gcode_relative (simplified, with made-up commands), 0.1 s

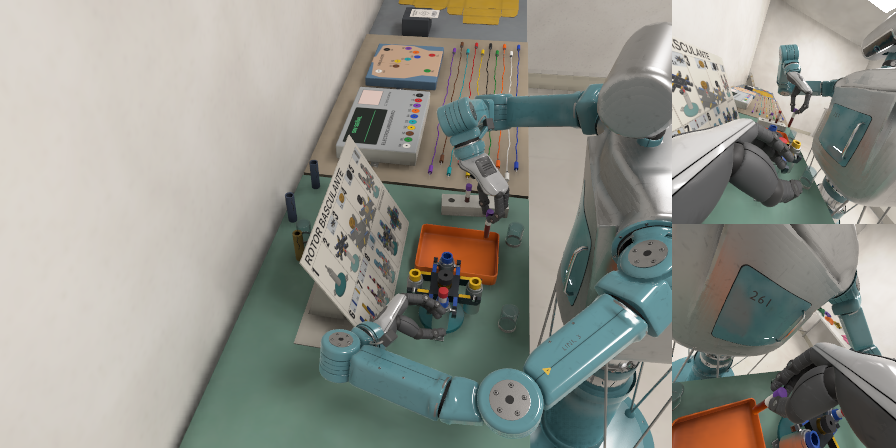R 323 -43 184, -6 1 -100, -66 75 5, 7, tips 15 35 124, 25 56 126, 6 58 125. L 398 246 150, -87 -25 -43, -24 97 -9, 26, tips 14 -27 124, 24 -67 126, 6 -68 126. Base. Camera 376 916 1020, 22 -70 -68, -97 -25 -6

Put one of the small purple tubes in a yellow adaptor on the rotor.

T1 G91 G1 X2.0 Y22.5 Z5.0 A0.0 B0.2 C-0.6 S0.0
T2 G91 G1 X0.0 Y0.0 Z0.0 A0.0 B0.0 C0.0 S26.0
